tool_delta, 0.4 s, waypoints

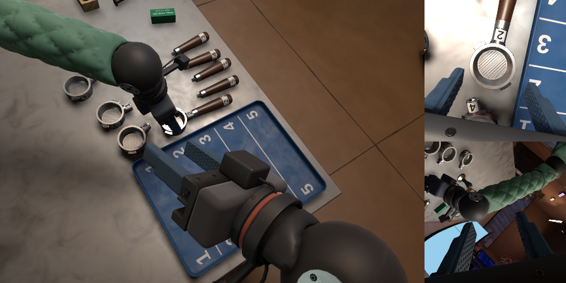R -9 324 134, -64 42 65, -74 -56 -36, 50. L -40 629 362, 22 97 13, 49 1 -87, 76. Camera 708, 10 90 42, 99 -11 0

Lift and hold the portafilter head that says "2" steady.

R500500500 L497495559500500501500
